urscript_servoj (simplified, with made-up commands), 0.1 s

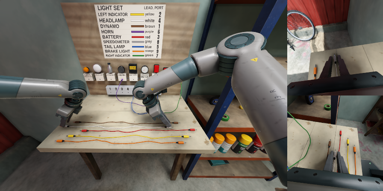R joints 119 10 -121 105 -70 95 -7, 528 -140 37, -1 -57 -82, -100 2 0, 14. L joints 121 50 -126 117 -96 102 -32, 537 445 37, 2 57 -82, 100 -2 0, 23. Torso joints 520. Base. Camera 145 1 449, 86 -1 -51, -1 -100 0
right: servoj([2.0736, 0.1684, -2.1134, 1.8409, -1.2285, 1.6581, -0.1141])
right: rq_move(227)
left: servoj([2.1069, 0.8804, -2.1937, 2.0355, -1.6815, 1.7751, -0.5600])
left: rq_move(210)
set_torso([0.520])
set_base([0.000, 0.000, 0.0000])

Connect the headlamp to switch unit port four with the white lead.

right: servoj([2.0496, 0.1600, -2.1226, 1.8412, -1.2492, 1.6433, -0.1042])
right: rq_move(226)
left: servoj([2.0766, 0.8840, -2.2037, 2.0451, -1.7100, 1.7533, -0.5416])
set_base([0.000, 0.000, 0.0003])
